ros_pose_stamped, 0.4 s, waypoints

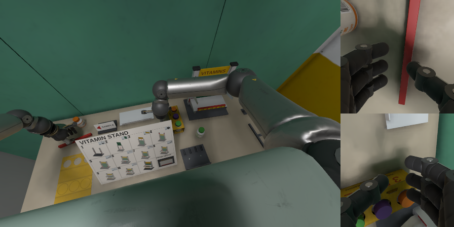R 546 -51 135, 45 -2 -89, 89 0 45, 20, tips 0 -20 145, 23 18 147, 0 18 147, -23 18 146. L 551 498 55, 19 4 -98, -95 -23 -20, 22, tips 0 21 145, 23 -19 146, 0 -19 146, -23 -19 146. Base. Camera 124 -13 785, 52 -12 -84, -23 -97 0
right_pose: {position: {x: 0.5455, y: -0.0515, z: 0.1349}, orientation: {x: 0.690, y: 0.685, z: 0.156, w: 0.173}}
right_gripper: {position: 0.0201}
right_thumb: {thumb_x: 0.0000, thumb_y: -0.0197, thumb_z: 0.1453}
right_index: {index_x: 0.0230, index_y: 0.0179, index_z: 0.1465}
right_middle: {middle_x: 0.0000, middle_y: 0.0181, middle_z: 0.1470}
right_ring: {ring_x: -0.0230, ring_y: 0.0180, ring_z: 0.1464}
left_pose: {position: {x: 0.5506, y: 0.4978, z: 0.0549}, orientation: {x: -0.781, y: 0.617, z: -0.062, w: 0.077}}
left_gripper: {position: 0.0219}
left_thumb: {thumb_x: 0.0000, thumb_y: 0.0206, thumb_z: 0.1450}
left_index: {index_x: 0.0230, index_y: -0.0187, index_z: 0.1463}
left_middle: {middle_x: 0.0000, middle_y: -0.0189, middle_z: 0.1464}
left_ring: {ring_x: -0.0230, ring_y: -0.0187, ring_z: 0.1464}
base: {forward: 0.0000, left: 0.0000, turn_left: 0.000}

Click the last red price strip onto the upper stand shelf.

right_pose: {position: {x: 0.5835, y: 0.0920, z: 0.0799}, orientation: {x: 0.682, y: 0.694, z: 0.156, w: 0.167}}
right_gripper: {position: 0.0199}
right_thumb: {thumb_x: 0.0000, thumb_y: -0.0199, thumb_z: 0.1452}
right_index: {index_x: 0.0230, index_y: 0.0181, index_z: 0.1469}
right_middle: {middle_x: 0.0000, middle_y: 0.0182, middle_z: 0.1470}
right_ring: {ring_x: -0.0230, ring_y: 0.0182, ring_z: 0.1467}
left_pose: {position: {x: 0.5507, y: 0.4975, z: 0.0549}, orientation: {x: -0.781, y: 0.617, z: -0.062, w: 0.077}}
left_gripper: {position: 0.0221}
left_thumb: {thumb_x: 0.0000, thumb_y: 0.0205, thumb_z: 0.1450}
left_index: {index_x: 0.0230, index_y: -0.0189, index_z: 0.1463}
left_middle: {middle_x: 0.0000, middle_y: -0.0190, middle_z: 0.1463}
left_ring: {ring_x: -0.0230, ring_y: -0.0188, ring_z: 0.1464}
